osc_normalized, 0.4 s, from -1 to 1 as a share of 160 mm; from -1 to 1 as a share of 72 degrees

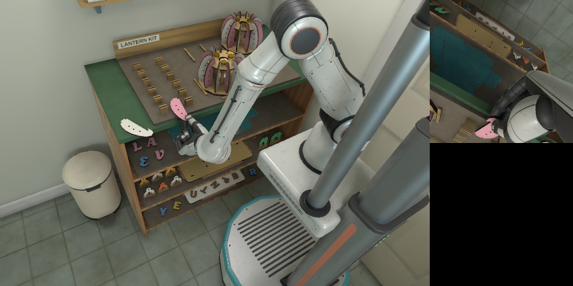R 463 305 878, 99 -11 0, 1 4 -100, 0, tips 21 54 176, 34 75 178, 8 76 178, -14 58 85, -30 58 77. Base. Camera -265 678 1699, 54 -37 -75, -50 -86 7

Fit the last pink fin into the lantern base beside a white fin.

[-0.001, -0.002, 0.164, -0.001, 0.001, -0.006, 1.00, 0.000, 0.000, 0.000, 0.000, 0.000, 0.000, 0.000, 0.000, 0.000, 0.000, 0.006, -0.019, -0.003, 0.008, -0.020, 0.000, 0.000, 0.000]
